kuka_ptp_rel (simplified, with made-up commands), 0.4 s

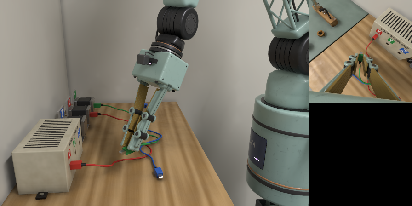R joints -15 27 145 -29 -21 10, 593 216 102, 38 29 -88, 58 -82 -1, 17. Torso joints 155. Base. Camera 598 881 413, -9 -95 -30, -100 9 0

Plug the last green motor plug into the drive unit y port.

PTP_REL {A1 -2.04, A2 1.43, A3 -1.49, A4 24.39, A5 -1.07, A6 -6.81}
GRIP(0.0)
